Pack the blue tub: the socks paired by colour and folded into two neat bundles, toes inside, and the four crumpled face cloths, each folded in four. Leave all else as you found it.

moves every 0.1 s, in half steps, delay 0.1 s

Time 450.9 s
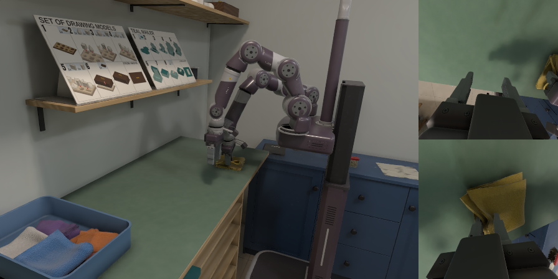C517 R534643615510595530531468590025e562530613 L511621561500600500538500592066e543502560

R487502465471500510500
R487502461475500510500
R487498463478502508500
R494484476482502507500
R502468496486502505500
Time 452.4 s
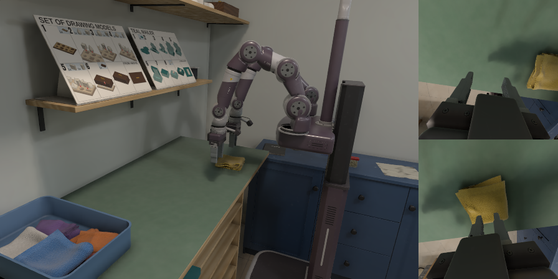C517 R540624633499600499537501593025e570503638 L516623572501600503536497593066e544502567

R534488584 L529512564506500500500
R534490586502502498500 L531512570506500500500
R534492584 L531514570506498498500
R532496582 L529516570506498498500
R532498578 L529518566508498497500
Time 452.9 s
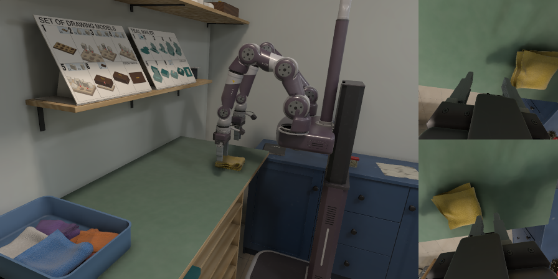C517 R548621655500600499538501593025e575499654 L523627590503600506535493593066e545505578

R532498576 L527520564508498497500
R531498574 L527522562508498497500
R529500570 L524524560510500497500
R524500556 L520520549
R517500539 L515514535506498500500
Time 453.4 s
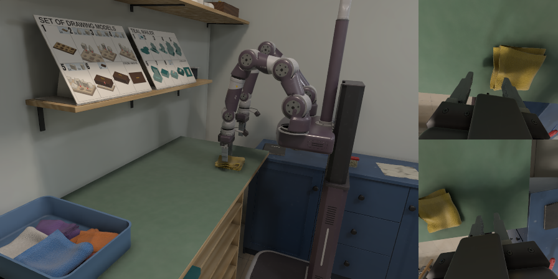C517 R556621675500600499538501593025e579498667 L530634607505599513534486593066e548512588

R509500519 L507508518
hold
hold
R502498498
hold
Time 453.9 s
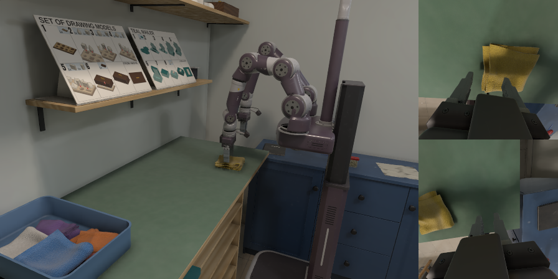C517 R557621679500600500538500593025e580499669 L532636611505599515533485593066e549513589

hold
L502506504
L503514510
L501524514500498500500
L501528516500496500500
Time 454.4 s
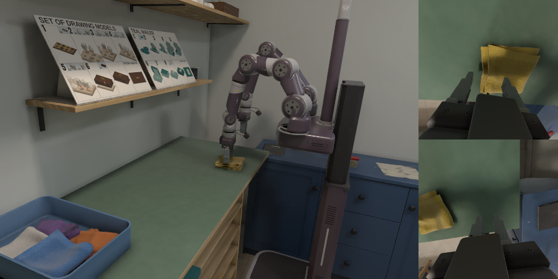C517 R558621679500600500538500593025e580499669 L532639613505599515532485594066e548517591

L503530514500496500500
L503528508
L502528504502498500500
L502526502
L502520500
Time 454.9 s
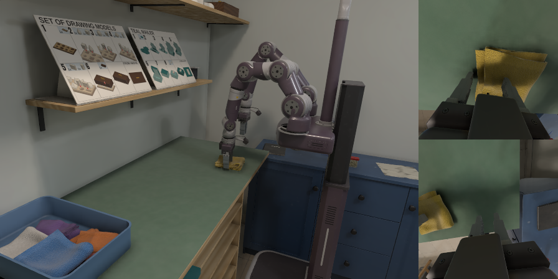C517 R558621679500600500538500593025e580499669 L532647615505599515529484594066e547525593

L502512500500500502500
L502506500
hold
hold
L502502500500500500495
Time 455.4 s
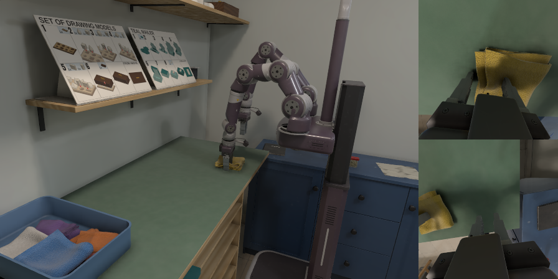C517 R558621679500600500538500593025e580499669 L532649615505599515529484594066e547526593

L502502502
L502502504502500500495
L502502504
L502502502502500500495
L502502504504500498500
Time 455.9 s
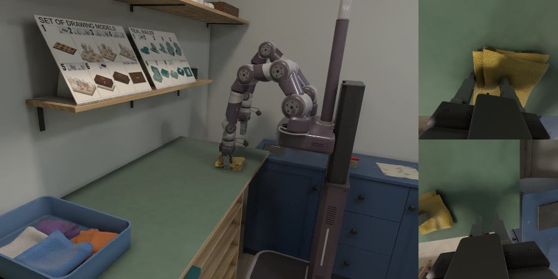C517 R558621679500600500538500593025e580499669 L532649617505598518530482594053e548527593

L502502504504500498495
L504502506504500500500
L504502504504500500495
L504502506
L502502506502500500495
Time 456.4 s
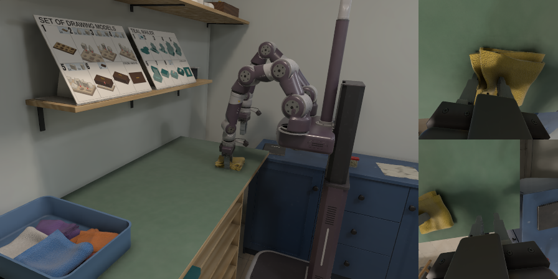C517 R558621679500600500538500593025e580499669 L533649618507597521529478593043e549528591

L504502506504500500500
L504500504504500498495
L502500506504500498500
L502502504504500500495
L504502504504500500500
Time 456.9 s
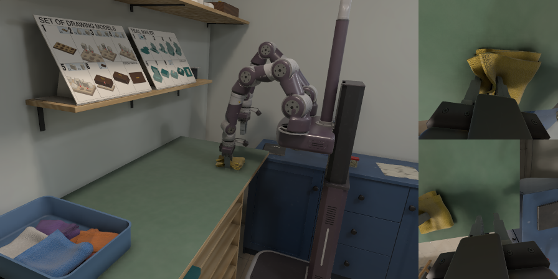C517 R558621679500600500538500593025e580499669 L533649620508596525529474592030e549529590

L504502504502500500495
L504502506502500498500
L502502504502500498495
L502502504502500500500
L502502502502500500495
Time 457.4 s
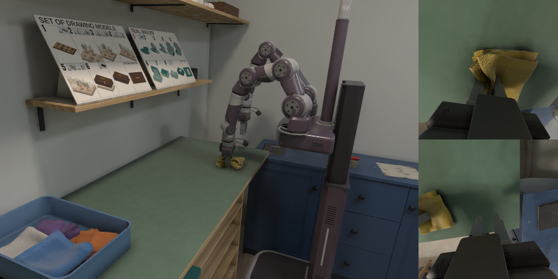C517 R558621679500600500538500593025e580499669 L533649621509596528529471591022e550529590

hold
hold
hold
L504494502498500502492
L504482506
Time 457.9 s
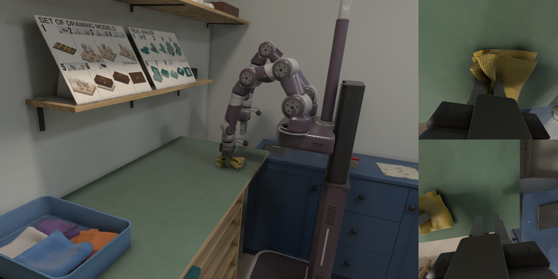C517 R558621679500600500538500593025e580499669 L534648621509596528529471591017e550528589

L505468510498500500493
L507458510496500500500
L505452510496500502500
L505450508496498502500
L502448506494496500494
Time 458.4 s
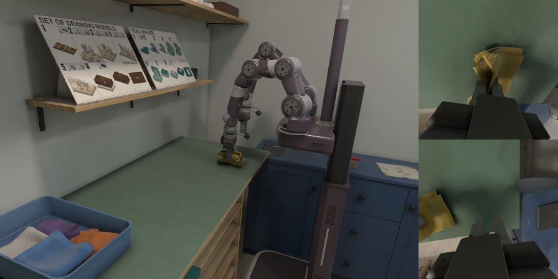C517 R558621679500600500538500593025e580499669 L535637624507597525529474592015e553518591

L500446506492494501500
L498446506490492503500
L498448504490490503500
L496452502492484501500
L490458499496476500500
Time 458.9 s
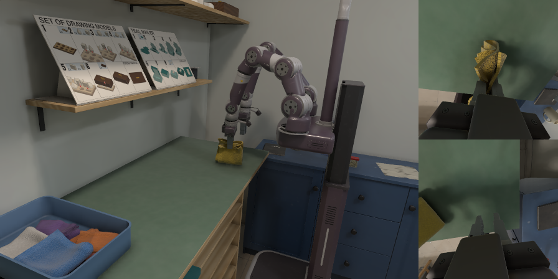C517 R558621679500600500538500593025e580499669 L534623625503598518520482596014e556504593

L483462493498470500500
L479464487500468500500
L473464482500466500500
L468466478500466500500
L468470478500466500500
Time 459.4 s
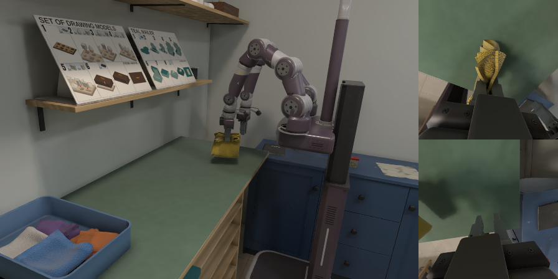C517 R558621679500600500538500593025e580499669 L527613622498598517491482598014e557497588

L468472478500466500500
L468474478500466502500
L468476478500466506500
L466476476503468508500
L464476476503468508500
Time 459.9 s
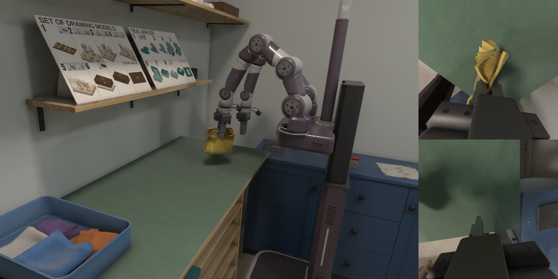C517 R558621679500600500538500593025e580499669 L518606616490598517461480590014e557493583

L462476473503466508492
L462478473503466508500
L460482473503468508495
L460484475503468508500
L460486477505466508500
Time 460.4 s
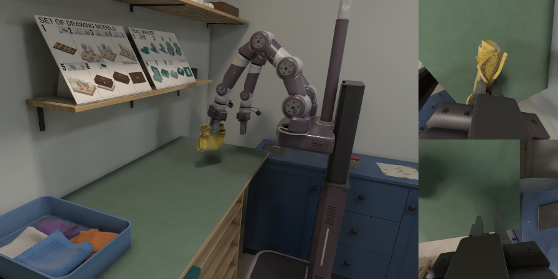C517 R558621679500600500538500593025e580499669 L506601609479597515437475574013e557491579

L462486477506466506500
L462488477508468505500
L460490479510468505500
L458492479510468505500
L461494481510468505500
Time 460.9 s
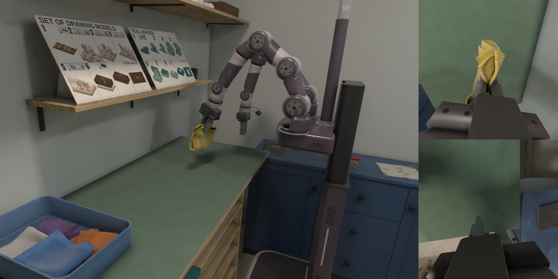C517 R558621679500600500538500593025e580499669 L495598603470594515420467549013e554491576

L469494484508474505500
L479494489506482504500
L492496495
L500498498500496502500
hold
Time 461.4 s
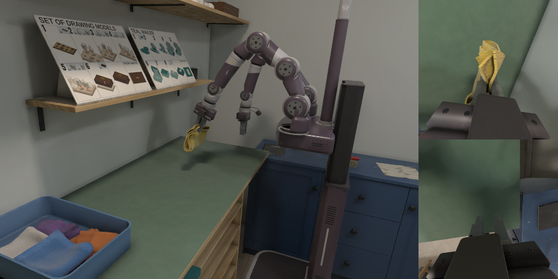C517 R557621679500600500538500593025e580499669 L490597601465593514414463536013e553492575

hold
hold
L502498498
hold
hold
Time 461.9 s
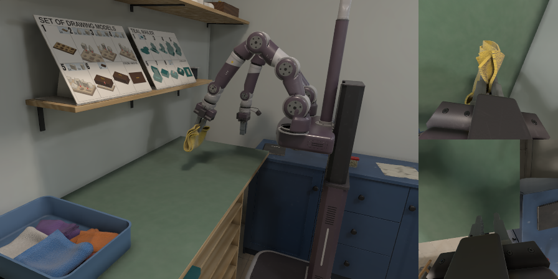C517 R557621679500600500538500593025e580499669 L490597601465593514414463536013e553492575

hold
hold
hold
hold
hold
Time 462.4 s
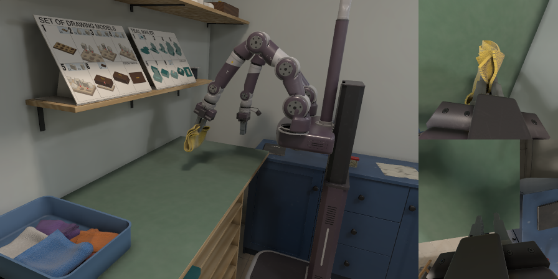C517 R557621679500600500538500593025e580499669 L490597601465593514414463536013e553492575

hold
hold
hold
hold
B500503500
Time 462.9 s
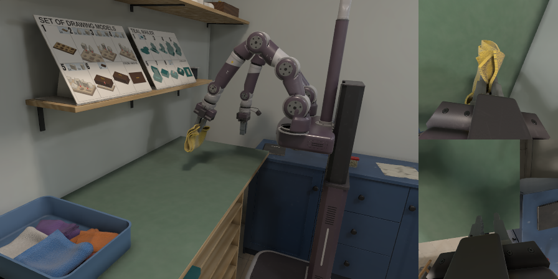C517 R557621679500600500538500593025e580499669 L490597601465593514414463536013e553492575

B500508500
B500513500
B500519500
B500525500
B500530500
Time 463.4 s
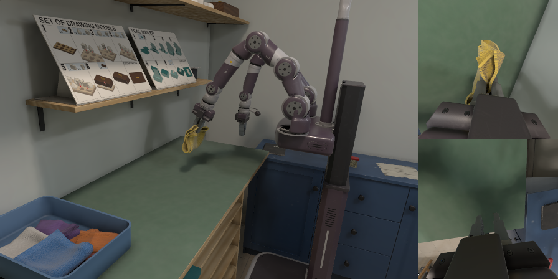C517 R554621671500600500538500593025e576499661 L486597593465593514414463536013e549492567

B500535500
B500541500
B501545500
B501549500
B500554500
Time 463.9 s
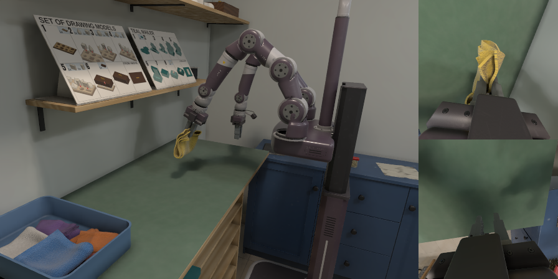C517 R545621650500600500538500593025e567499640 L477597572465593514414463536013e540492546

B500558501
B500561501
B500564500
B500567500
B501568500
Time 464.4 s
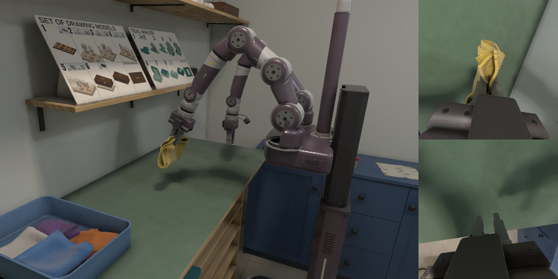C517 R532621618500600500538500593025e554499608 L464597540465593514414463536013e527492514

B501570500
B500572500
B500572500
B500572500
B500573501
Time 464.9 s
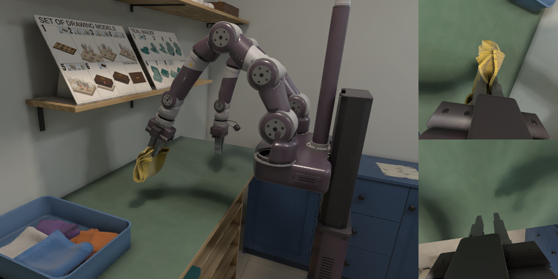C517 R516621582500600500538500593025e538499572 L448597504465593514414463536013e511492478

B501572501
B501571500
B500570500
B500568500
B501565500
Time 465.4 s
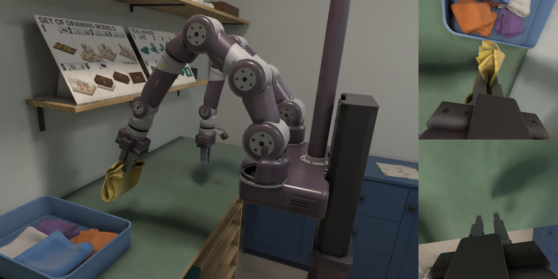C517 R500621546500600500538500593025e523499536 L433598467465593514414463535013e496492442

B501562500
B500559500
B500555500
B500551500
B500547501
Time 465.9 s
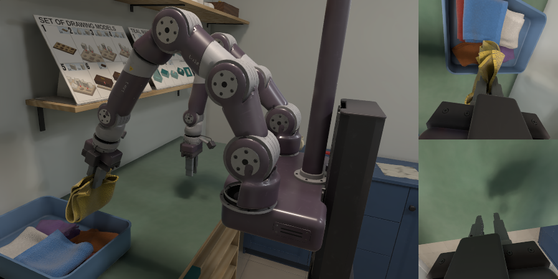C517 R488621516500600500538500593025e510499506 L420598438465593514414463535013e484492413

B500543501
B500538500
B500532500
B500527500
B501522500
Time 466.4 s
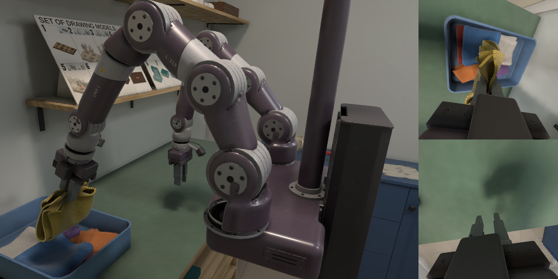C517 R480621498500600500537500593025e503499488 L413598419465593514414463535013e476492394

B501516500
B500510500
B499505500
hold
hold
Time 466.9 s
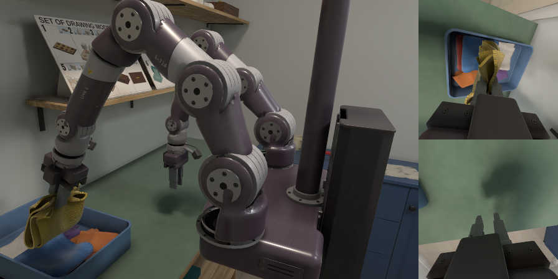C517 R478621493500600500538500593025e501499483 L411597415465593514414463535013e474492389

hold
hold
hold
hold
hold
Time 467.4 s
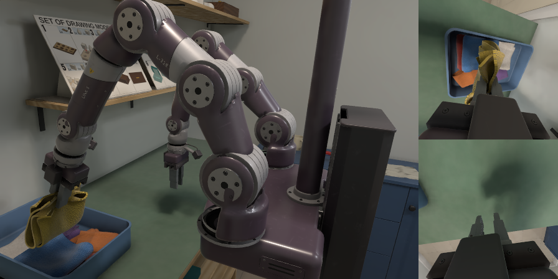C517 R478621493500600500538500593025e501499483 L411598415465593514414463535013e474492390

hold
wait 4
L500498500
L488500505502500504500
L473502510502500506500
L453506517505498510500
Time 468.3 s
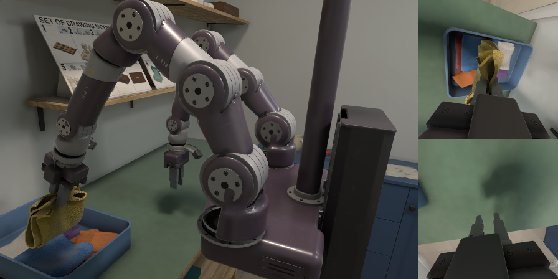C517 R478621493500600500538500593025e501499483 L409598416464592514415461536013e472494390

L440508524507498514500
L436510525507500516500
L438512525507500518500
L440512524507500518500
L442514524505500516500
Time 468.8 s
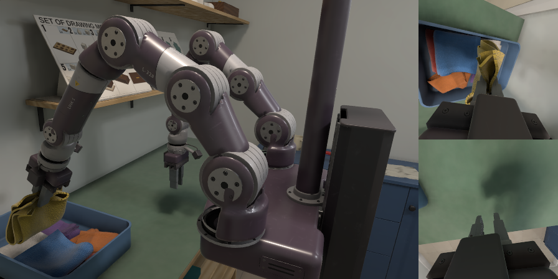C517 R478621493500600500537500593025e501499483 L392602422454587519420450533013e463503394

L442518524505500514500
L442522524505500514500
L444524524505500512500
L445526522505498512500
L451528520505500512500
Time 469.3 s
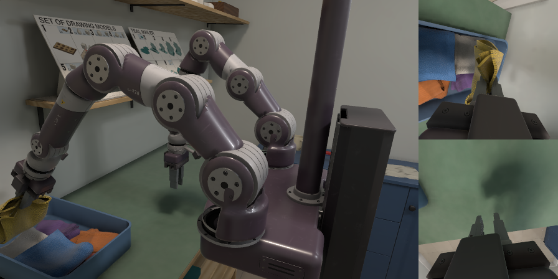C517 R478621493500600500538500593025e501498483 L376608429446581522425442531013e454516397

L457530517505500512500
L461532517
L467532514502500506500
L477532510
L488532503500500500500
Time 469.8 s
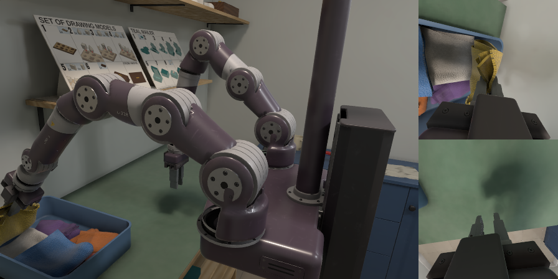C517 R478621493500600500538500593025e501498483 L365618434441577523428437529013e448530400

L506532498500500496500
L518532493498500494500
L523530490495500492500
L525528490495500490500
L527530488495500488500
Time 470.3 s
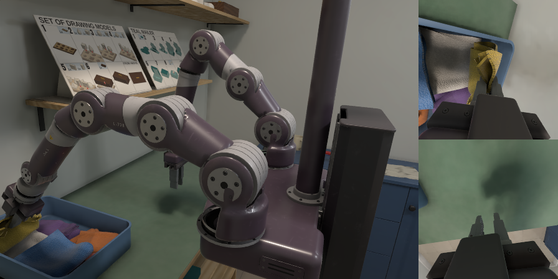C517 R478621493500600500538500593025e501498483 L367627433446581521425442531013e447534400

L525530488495500486500
L525528490495500486500
L523526490495500488500
L521524490495500490500
L520520493497500492500
